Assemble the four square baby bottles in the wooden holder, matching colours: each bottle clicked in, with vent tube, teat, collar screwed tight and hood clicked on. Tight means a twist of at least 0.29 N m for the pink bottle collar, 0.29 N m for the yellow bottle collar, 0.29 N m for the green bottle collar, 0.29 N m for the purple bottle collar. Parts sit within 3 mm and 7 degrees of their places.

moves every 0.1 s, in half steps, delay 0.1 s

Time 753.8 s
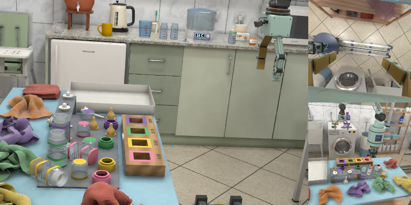C518 R621605674500600500491500600176e635421611

hold
B500498500
B500492500
B500483500
B500474500
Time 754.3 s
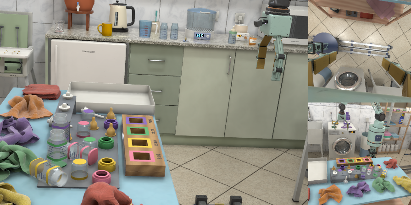C518 R621605676500600500491500600176e635421612

B501466500
B501459499
B500453499
B501447500
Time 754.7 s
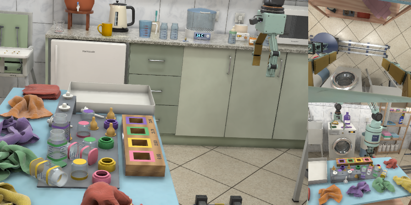C518 R619605691500600500491500600176e634421626

B501442500
B500439500
B501436499
B501434499
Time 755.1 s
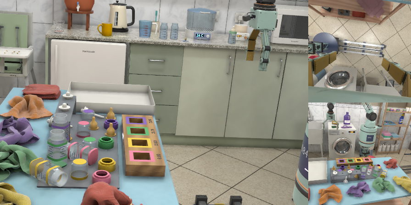C518 R617605717500600500491500600176e631421651

B501434500
B501435500
B501437499
B501440499
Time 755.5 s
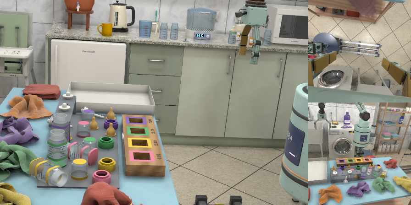C518 R614605746500600500492500600176e629421680

B501443499
B501448500
B501454500
B501461500
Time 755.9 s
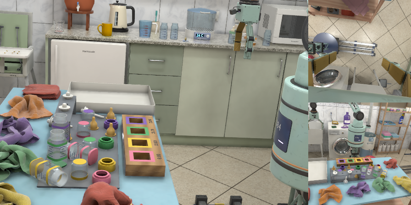C518 R612605770500600500492500600176e626421705

B500468500
B500476500
B501484500
B500492500
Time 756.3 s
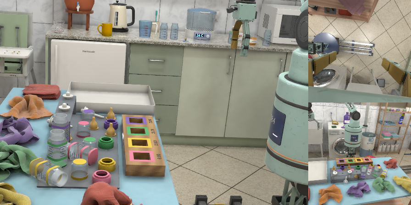C518 R611605783500600499492501600176e625421719

hold
hold
hold
hold
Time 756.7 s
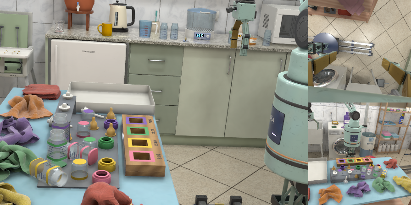C518 R611605784500600500492500600176e625421721

hold
E501490
E503470
E504453
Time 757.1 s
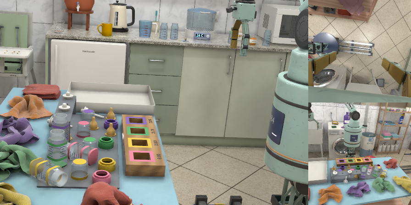C518 R611605784500600500492500600176e625421721

E504452
hold
hold
hold
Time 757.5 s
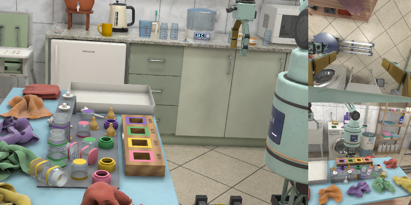C518 R611605784500600500492500600176e625421721

hold
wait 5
R500498500e501502494
Re502506491
Re503508489
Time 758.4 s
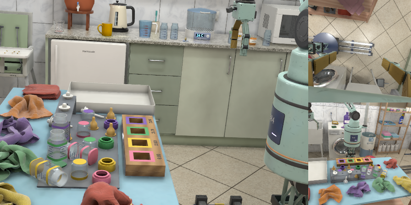C518 R611605784500600500492500600176e625421721

Re503510487
Re503512485
Re504512483
Re506514480
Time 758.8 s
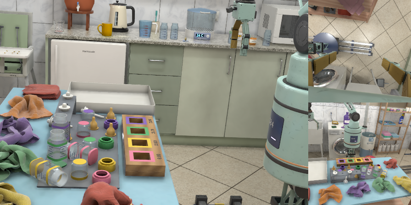C518 R611605784500600500492500600176e626423718

Re505518478
Re505520476
Re507520476
Re506522474
